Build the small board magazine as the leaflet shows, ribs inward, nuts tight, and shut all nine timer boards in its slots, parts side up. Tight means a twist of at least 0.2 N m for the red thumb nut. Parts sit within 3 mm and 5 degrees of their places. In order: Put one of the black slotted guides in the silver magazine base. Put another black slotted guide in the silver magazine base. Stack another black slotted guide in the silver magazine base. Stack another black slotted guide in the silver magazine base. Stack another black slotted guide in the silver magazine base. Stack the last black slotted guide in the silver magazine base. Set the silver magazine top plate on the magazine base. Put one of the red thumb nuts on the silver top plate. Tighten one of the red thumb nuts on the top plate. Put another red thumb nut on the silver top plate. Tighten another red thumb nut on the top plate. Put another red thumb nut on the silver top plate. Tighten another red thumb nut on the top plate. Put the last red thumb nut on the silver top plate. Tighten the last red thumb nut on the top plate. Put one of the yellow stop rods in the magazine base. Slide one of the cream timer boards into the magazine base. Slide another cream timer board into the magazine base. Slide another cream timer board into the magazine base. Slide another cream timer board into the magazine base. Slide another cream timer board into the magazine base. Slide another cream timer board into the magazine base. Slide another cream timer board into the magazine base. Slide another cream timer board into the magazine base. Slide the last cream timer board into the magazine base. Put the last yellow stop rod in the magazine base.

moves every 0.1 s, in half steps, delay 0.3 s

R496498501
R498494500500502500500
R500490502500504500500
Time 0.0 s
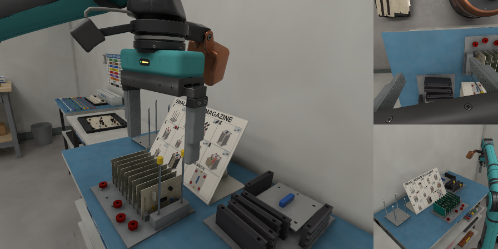C519 R494536319500600500424500565110

R509498509500514500500
R519518520500528500460
R535550535500548500460
R552580551500568498460
R566602563500584498460
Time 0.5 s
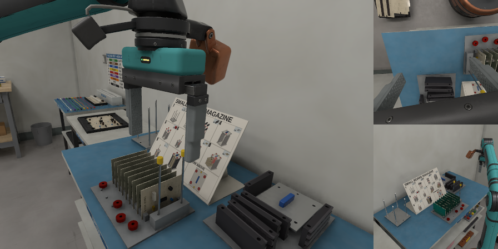C519 R495535320500600500427500568110

R573614570500594498466
R577618574500598498500
R579620576500600498500
R580618578502600498500
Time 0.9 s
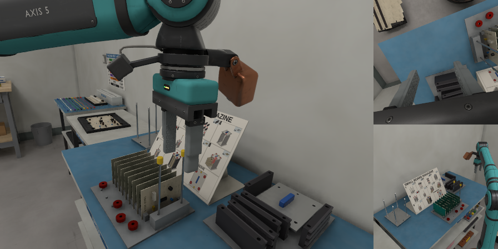C519 R504549328500600500458500591038

R580620578502600498500
R580618579502600498500
R580616581500600498500
R578608578500594498500
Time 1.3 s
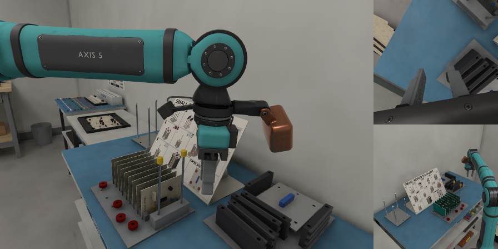C519 R518569341500600500515500599036

R571600571500586500500
R554582555500566500500
R533562536500542500500
R515538518502522498500
